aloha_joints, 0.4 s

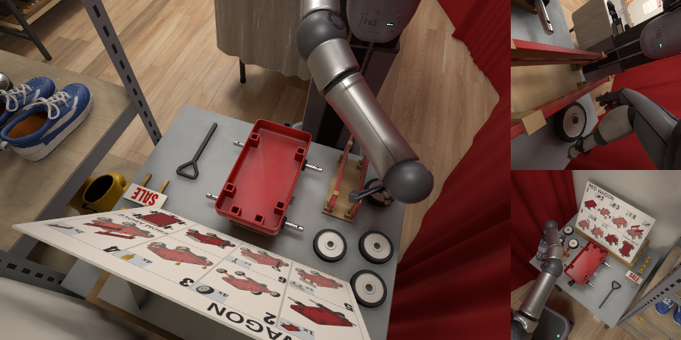R joints 93 0 62 50 145 94 29, 468 69 57, -3 27 -96, -99 -10 0, 81, tips 13 -10 103, 18 89 104, 3 90 105, -11 90 102. Torso joints 738. Base. Camera 846 -149 653, -50 -11 -86, -21 98 0
[1.625, 0.008, 1.089, 0.865, 2.524, 1.642, 0.511, 1.00, 0.013, -0.010, 0.103, 0.018, 0.089, 0.104, 0.003, 0.090, 0.105, -0.011, 0.090, 0.102, 0.738, 0.000, 0.000, 0.000]

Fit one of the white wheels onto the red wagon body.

[1.556, -0.019, 1.069, 0.806, 2.499, 1.617, 0.471, 1.00, 0.013, -0.010, 0.103, 0.018, 0.089, 0.104, 0.003, 0.090, 0.105, -0.011, 0.090, 0.102, 0.738, 0.000, 0.000, 0.000]
